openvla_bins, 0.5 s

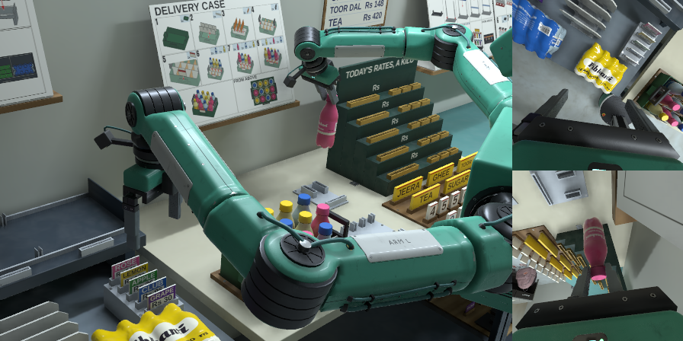R 209 -209 1931, 36 60 71, -67 -37 65, 29. L -172 94 1145, -7 90 43, 46 -36 81, 110. Base. Camera 901, 7 -90 -43

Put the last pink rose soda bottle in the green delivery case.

139 197 80 118 187 165 0 128 128 128 128 128 128 255 128 128 128
